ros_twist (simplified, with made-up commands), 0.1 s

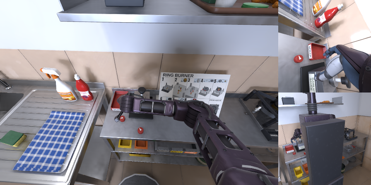R 491 102 158, 23 -20 -95, 73 69 3, 64, tips 13 1 105, 19 77 106, 5 78 105, -8 34 55, -18 33 50. Base. Camera 131 4 681, 67 4 -74, 5 -100 0

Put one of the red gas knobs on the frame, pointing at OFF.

twist: {linear: {x: -0.005, y: 0.086, z: -0.148}, angular: {x: 0.06, y: 0.12, z: 0.09}}
gripper: {position: 0.028}
thumb: {thumb_x: 0.000, thumb_y: -0.029, thumb_z: -0.008}
index: {index_x: 0.000, index_y: -0.025, index_z: -0.008}
middle: {middle_x: 0.000, middle_y: 0.000, middle_z: 0.000}
ring: {ring_x: 0.000, ring_y: 0.000, ring_z: 0.011}
little: {little_x: 0.000, little_y: 0.000, little_z: 0.000}
cmd_vel: {linear: {x: 0.000, y: 0.000}, angular: {z: 0.00}}
